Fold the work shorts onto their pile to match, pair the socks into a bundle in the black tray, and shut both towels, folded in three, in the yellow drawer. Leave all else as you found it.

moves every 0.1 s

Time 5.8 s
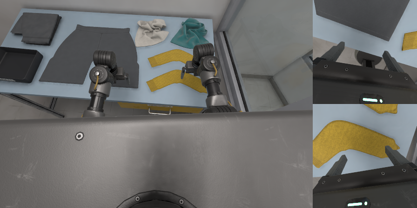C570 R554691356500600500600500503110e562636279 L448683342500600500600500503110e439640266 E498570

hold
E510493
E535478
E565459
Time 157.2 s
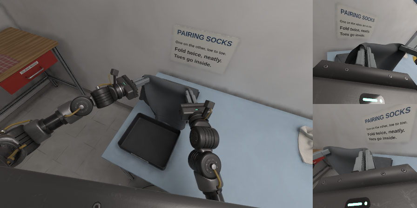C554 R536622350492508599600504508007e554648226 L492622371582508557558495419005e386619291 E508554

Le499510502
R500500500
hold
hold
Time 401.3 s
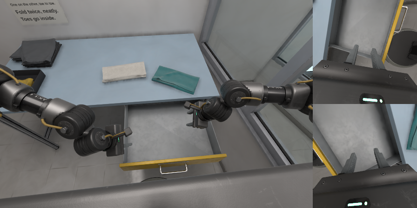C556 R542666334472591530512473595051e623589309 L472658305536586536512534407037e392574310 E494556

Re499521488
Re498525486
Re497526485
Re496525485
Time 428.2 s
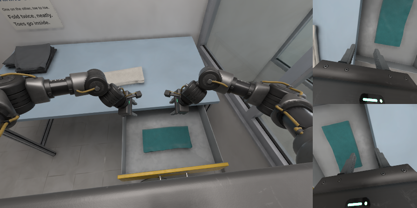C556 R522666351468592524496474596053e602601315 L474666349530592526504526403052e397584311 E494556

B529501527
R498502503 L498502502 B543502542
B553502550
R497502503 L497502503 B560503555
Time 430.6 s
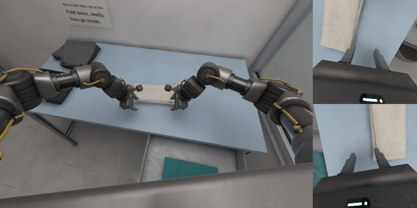C556 R523667357470592523502476597053e600600317 L475667358532592522498524403052e402583313 E494556

R502503519499504500500 L502504525499504500500
R502505520499504500500 L502506526499504500500
R502507520499505500500 L503507526498504501500
R502510519498504500500 L503509524498504501500
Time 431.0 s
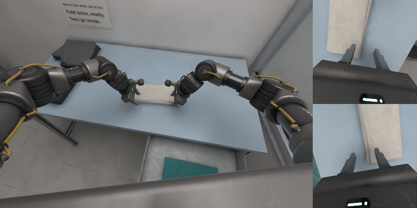C556 R524670366471593523508478597053e597599319 L476670369532593517492521403052e411582316 E494556

R502512517498504500500 L503511522498504501500
R502516514498502501500 L502515517
R501518509498501501500 L501518511499501500500
R500518505 L500519506499500500500
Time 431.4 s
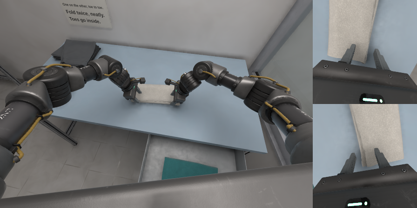C556 R524676371471593521511482598053e593601320 L477676375533593514489519402052e423584318 E494556

R500516502 L500516503499500500500
R501515501 L500514501
R501513500499500500500 L500513500
R500507500 L500508500
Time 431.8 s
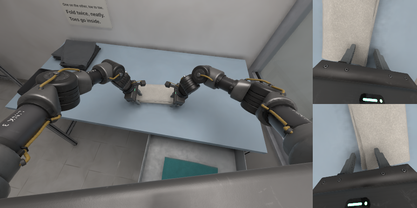C556 R524682372471594520511483598053e591603319 L477682376533594513489518402052e429588317 E494556

hold
R500500500
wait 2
R500500500 L500501500
R499501500 L501502500
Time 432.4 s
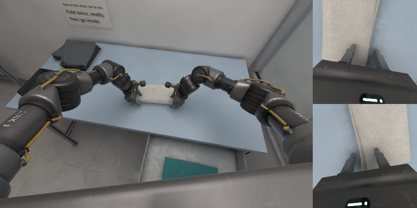C556 R524682372471594520511483598053e590603319 L477682376533594514489518402052e430588317 E494556

R499502500 L501502500
R499503500 L501502500
R499503501 L501503500
R499503501 L501503500
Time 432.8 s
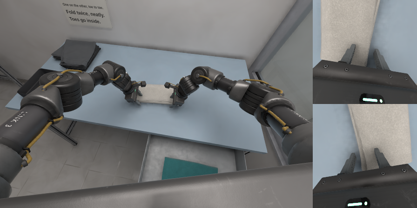C556 R524683372471594520511483598053e589604319 L477683376533594514489518402052e431589317 E494556

L501502500
R499502500 L501502500
R499502500 L501503500499500500500
R499503500 L501503500
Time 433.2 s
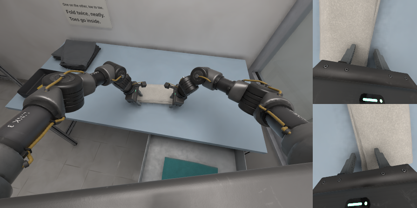C556 R524684372471594520511483598053e589604319 L478684376533594513489518402052e433589317 E494556

R499502501500500500493 L501502501500500500494
R500502503 L502502503
R500502504500500500486 L502502504500500500486
R500501505 L502501506
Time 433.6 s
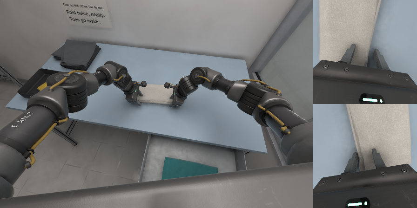C556 R524685373471594520511482598041e588604320 L478684377532594513489517402053e436590317 E494556

R500500505500500500490 L501501505500500500479
R501501505500500500490 L501501506
R500501504500500500493 L500500504500500500485
R501501505 L500500504
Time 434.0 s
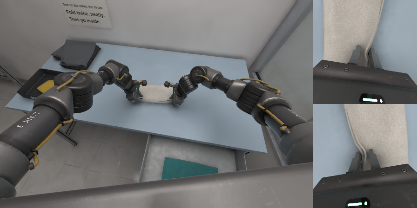C556 R523684375471593520511482598023e587603320 L478684379533594513489517402025e440589317 E494556

R501502505500500499492 L500502505500500500490
R501501506 L501502505500500500490
R501502505499500500493 L501502504500500500493
R501502505 L500502504
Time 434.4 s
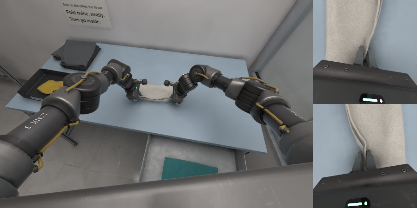C556 R524684377471593520511482598011e586603321 L478684381533594513489518402009e446590316 E494556

R501502504500500500494 L500502503500499500495
R501503503500501499494 L500502503500499501495
hold
L500503501500500500500
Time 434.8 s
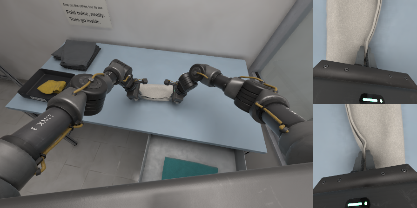C556 R524684378471594520511482598009e585602322 L479684382532594513489518402007e450591316 E494556

R501503500500500500500
hold
R500504501
L500503500
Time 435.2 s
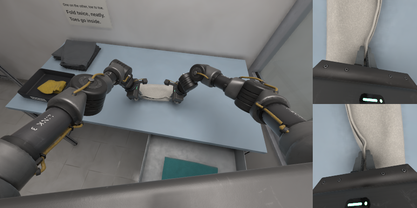C556 R524684378471593520511482598009e585602321 L479684382533594513489518402007e450591316 E494556

hold
hold
R501497502501500499500 L500498501501500500500
R501491503503500499500 L500492503503500500500
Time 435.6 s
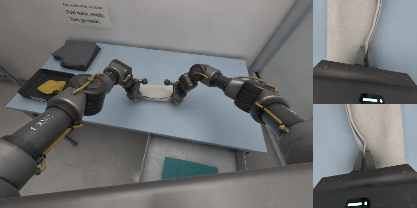C556 R524684378471593520511482598009e585602322 L479684382533594514489518402007e448590316 E494556

R501486504504499499500 L500485504504499500500
R500483503505499499500 L500481503505499500500
R500480502505499499500 L500479502505499499500
R501480501506499499500 L500479501505499499500
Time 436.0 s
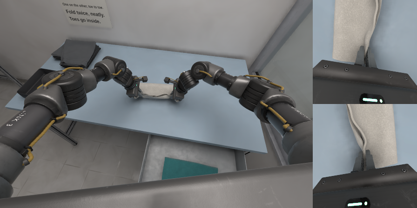C556 R524677379472592526510475596008e589600321 L479677383533592520490525404007e433587317 E494556

R501479501506498500500 L501479501505499499500
R501479501506498500500 L501478500506498499500
R501478499505498499500 L502478497506498499500
R502478495505497499500 L502478492506497499500
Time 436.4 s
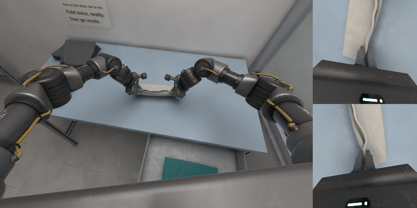C556 R524670379472590532508469595008e594598320 L479670383533590527492531405007e420585317 E494556

R504478493506497500500 L504479488505497500500
R506481491505497500500 L505480486505497500500
R507482490505496500500 L508482484505497500500
R508483490504496500500 L507484484504496499500
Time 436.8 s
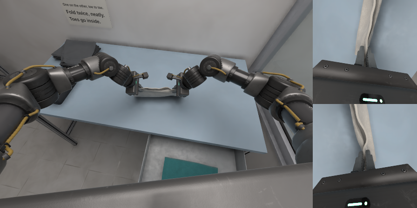C556 R526660376471588538503461592008e601596319 L481660377531588536497539408007e412584316 E494556

R507484490504496500500 L507484483503496499500
R507485490503496500500 L507484483503496500500
R507486489503496500500 L508486483503497500500
R507487489502496500500 L508488485503497500500
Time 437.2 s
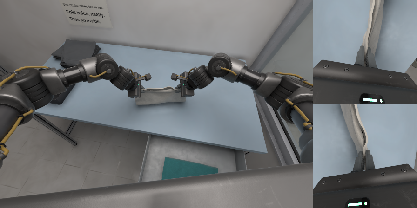C556 R529654371469586541498457590008e607594317 L484654370530586542502543410006e409584315 E494556

R507488490502497500500 L508489485502497500500
R507490491502497500500 L507490485502497500500
R507491491502497500500 L507491486502497500500
R506492490501497500500 L507492486501497500500
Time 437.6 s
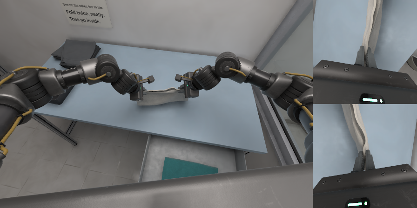C556 R532650367467585542494454589008e612592315 L487650364528585545506546411006e408584315 E494556

R506493491501497500500 L507493487501497500500e506496503
R505494492501497500500 L506494488
R504497494 L503496493500498500500
L501498498500499500500
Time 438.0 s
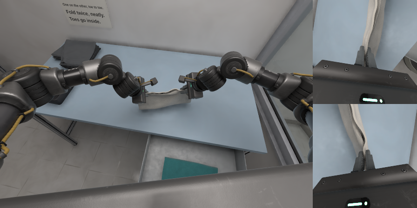C556 R534647364465584541491453588008e616591313 L489647360527584547508546412006e410582316 E494556

hold
hold
hold
hold
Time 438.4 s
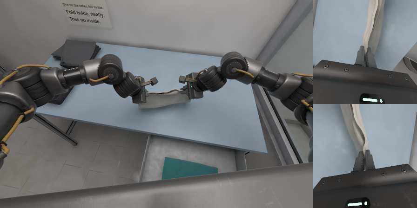C556 R534648364465584541491453588008e616591313 L489647360526584547509546412006e410582316 E494556

R500499500
hold
hold
hold
hold
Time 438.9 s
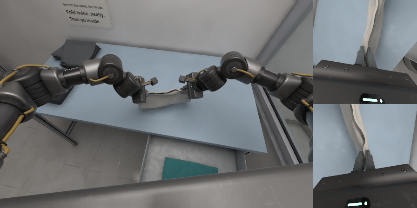C556 R534647364465584541491453588008e616591313 L489647360526584547509546412006e410582316 E494556

hold
B495500496
B484500486
B468501475
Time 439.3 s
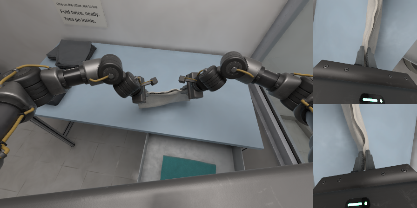C557 R535648363466585541491454588008e615591314 L490648359527585546509546412006e410582314 E494556

L503497495 B455501468
R503496493 B445501463
R501496493 L501496493 B439501457
B438501454
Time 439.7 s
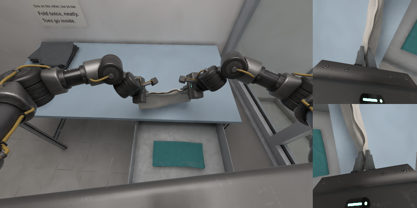C556 R534647364465584541491453588008e615591313 L489647360526584547509546412006e410583316 E494556

B442501455
B452500461
B463500470
B477499482
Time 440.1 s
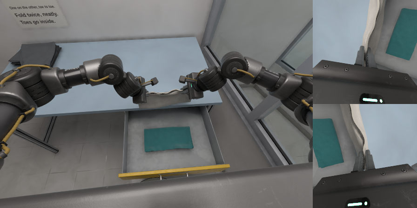C556 R534647364465584541491453588008e615591316 L489647360526584547509547412006e409583317 E494556

R497501502 L497501502
hold
hold
hold
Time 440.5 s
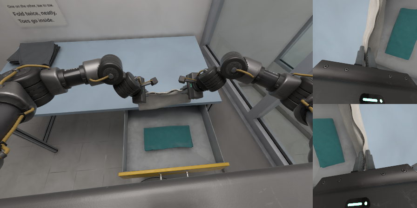C556 R534648364465584541491453588008e616591312 L490648359526584547509546412006e411582314 E494556

hold
hold
hold
hold
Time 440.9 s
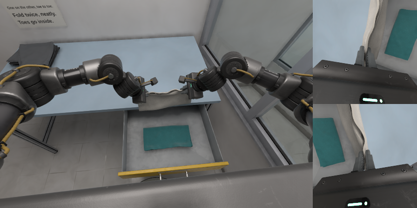C556 R534647364465584541491453588008e616591313 L489647360526584547509547412006e410583316 E494556

hold
hold
B500500500
hold
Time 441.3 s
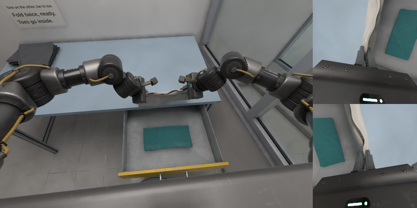C556 R534647364465584541491453588008e616591313 L489647360526584547509547412006e410583316 E494556

hold
hold
R500501500 L500501500
R503503496500501500500 L502504496
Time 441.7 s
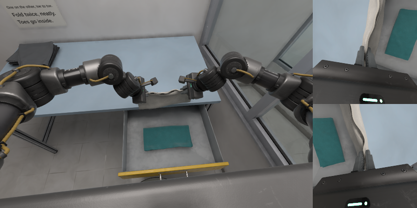C556 R534648364465584541491453588008e616591313 L489648360526584547509546412006e410583315 E494556

R505507492 L505507492
R506509490499501500500 L506509490499501501500
R506511491 L506510491
R505512493499502499500 L505512493
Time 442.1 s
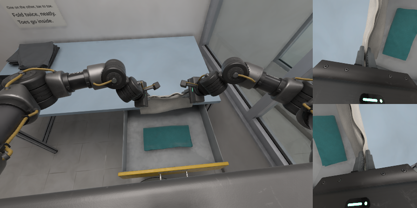C556 R537652360466585541492454588008e618593311 L492652356526585546508546411006e412585315 E494556

R504514493 L504514494499500501500
R502514495 L502515495
R503516496 L502516496499500501500
R502517498499501500500 L502517497
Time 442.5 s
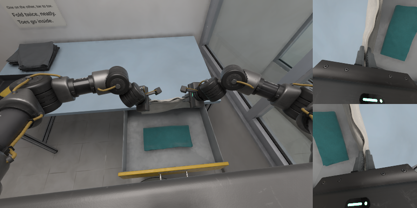C556 R538657359467585541492455589008e619596308 L493657355525586545508545411006e414589314 E494556

R502517498499501499500 L502517498499500501500
R501518498499500499500 L500519498
R501519499499500499500 L501519498499500500500
R501521499 L500520499499500500500
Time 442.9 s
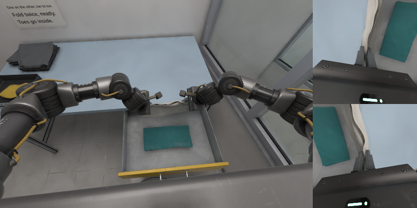C556 R538666358468586539492456590008e618600306 L493666354524586544508543410006e415593313 E494556

R501520498499501500500 L501520498499500500500
R501521498499501500500 L501521499499500500500e504508497
R501521499499501500500 L501522498499500500500
R501522499499500500500 L500522499499500500500
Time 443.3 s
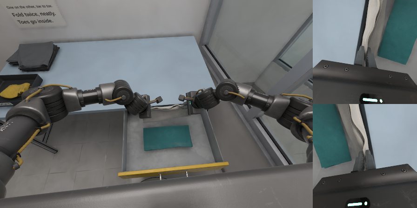C556 R538673358469587538492458590008e617604304 L494673354524587543508542410006e416597311 E494556

R501523499499500500500 L500523499
R501523500499500500500 L501522500499500500500
R501523499 L501523498
R501522497 L501523497
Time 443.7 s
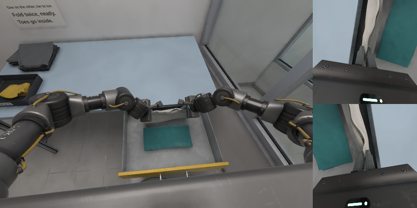C556 R539684357469588537492459591008e615608302 L494684353524588542508541409006e418602309 E494556

R501522494 L501522494
R501518488 L501518488
R501513482 L501513482
R502511479e507503491 L501511478e497507494
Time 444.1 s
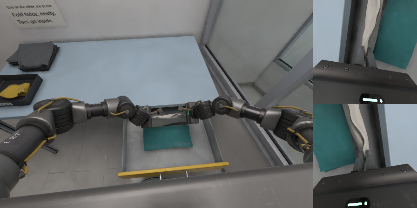C556 R539691352469588537492459591008e615612298 L495691348524588542508541409006e419607306 E494556

R502510478e507503491 L502509478
R502510480e506504489 L502511479
R502512480 L502512481
R502513481 L501512482
